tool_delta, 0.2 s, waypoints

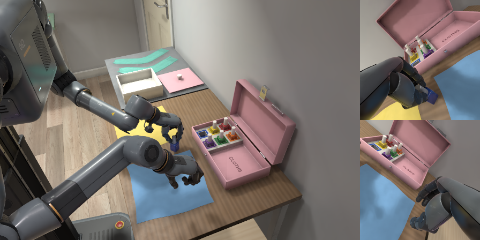R -21 668 521, 1 100 1, 94 -1 35, 37, tips 16 20 124, 26 73 125, 6 73 125, -13 40 66. L -59 730 783, 7 100 2, -91 7 -41, 11, tips 16 -31 124, 24 -58 125, 6 -58 124, -13 -40 67. Base. Camera 793, -3 63 78, 100 5 0

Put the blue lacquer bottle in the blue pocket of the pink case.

R501500500501500499501t500500500i500500500m500500500r500500499 L500500500500500500489t501488498i500501499m500506499r500500498 B500500500
